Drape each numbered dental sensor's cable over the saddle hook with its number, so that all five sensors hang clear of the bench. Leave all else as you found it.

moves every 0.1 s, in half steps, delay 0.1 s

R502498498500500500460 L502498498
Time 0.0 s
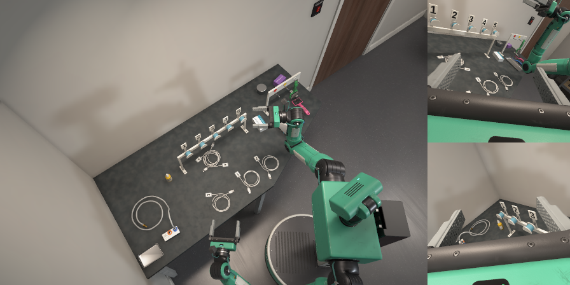C562 R532824456400508504506521598110e602911461 L495852333513506599596474489110e546911241

R505516490502494494460
R509546476503486486460
R514580461505478476460
R517606451506470470460
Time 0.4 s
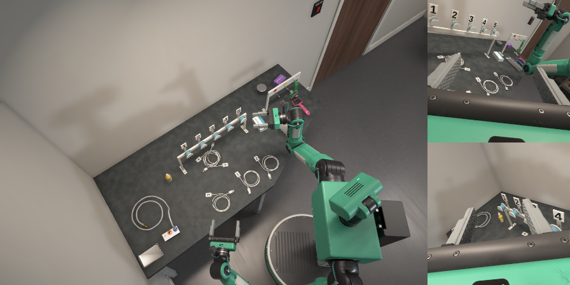C562 R533831453401515498500519598070e604912459 L495852333513507599596474489110e546911241

R519620447508466466460
R521626445512466463460
R523626445514466463500
R523624447516466463473e586510492
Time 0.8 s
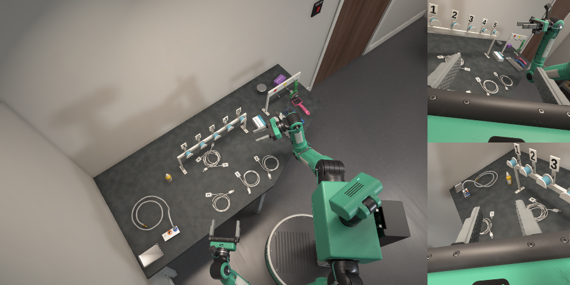C562 R538860441413543475479513597030e618923451 L495852333513507599596474489110e546911241

R523626447518466463500e590500499
R525626449518466465500
R525624451520466467500e570490504
R524622455522468467500e575466526
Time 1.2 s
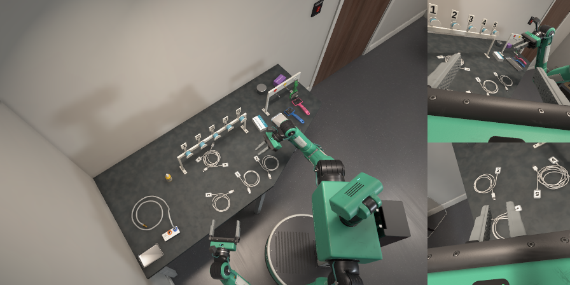C562 R542886430434566463458509590024e636923450 L495852333513507599596474489110e546911241

R524618461524468469500e560460531
R524616467527468471500e535468524
R522614469529470472500e517474523
R520610469529472474500e505474526
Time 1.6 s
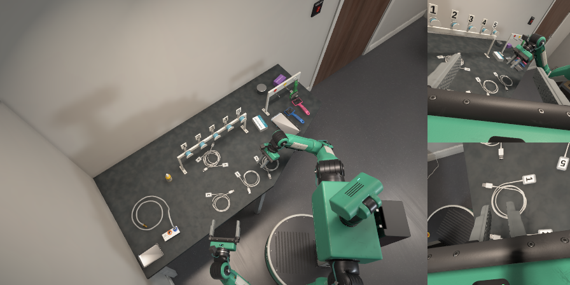C562 R547912423459585466440504580024e646916455 L495852333513507599596474489110e546911241

R519596475527474477500e495478524
R517580479523478483500
R511548487515486489500
R508520494
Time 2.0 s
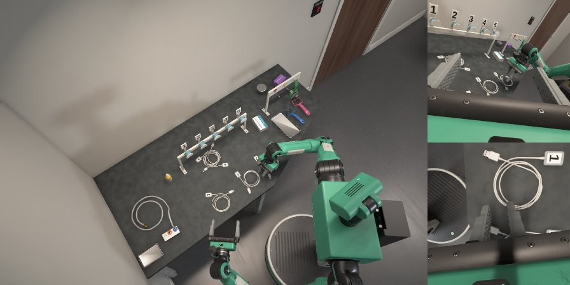C562 R550928419475593474429500570024e645913458 L495852333513507599596474489110e546911241

hold
hold
hold
R500498498
R500502496500500500505
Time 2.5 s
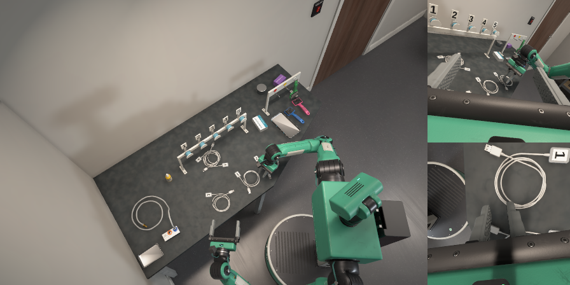C562 R550929419476594475428500569024e645912459 L495852333513507599596474489110e546911241

R495516490
R489532485
R483546481500502502500
R481554477
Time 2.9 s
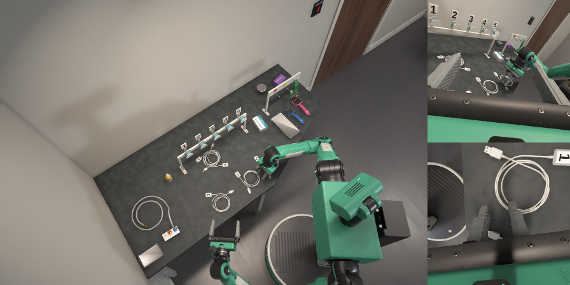C562 R547936416476594475428500570029e644914457 L495852333513507599596474489110e546911241

R483552479
R487544485
R491534490
R498524494e499512488
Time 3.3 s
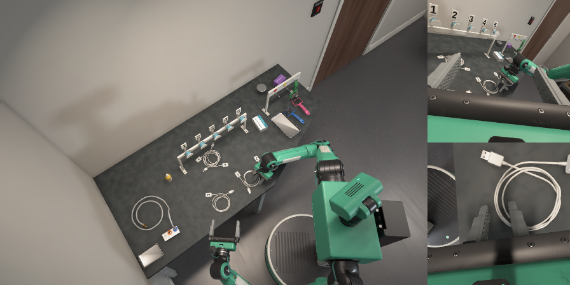C562 R544946413476594475429500570029e643917454 L495852333513507599596474489110e546911241

R500518496e499510490
R502512498e500506494
Re498502496
R502500500
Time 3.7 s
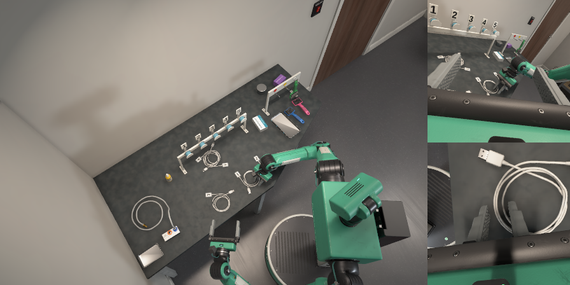C562 R544948413476594475429500570029e644919453 L495852333513507599596474489110e546911241

hold
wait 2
R502502500
R502506500
hold
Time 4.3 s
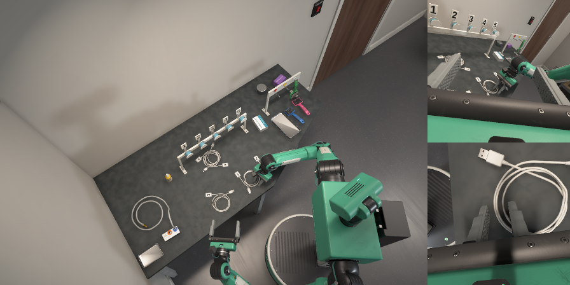C562 R544948413476594475429500570029e644919453 L495852333513506599596474489110e546911241

hold
hold
R502506500502500500496
hold
R500506502502502500496
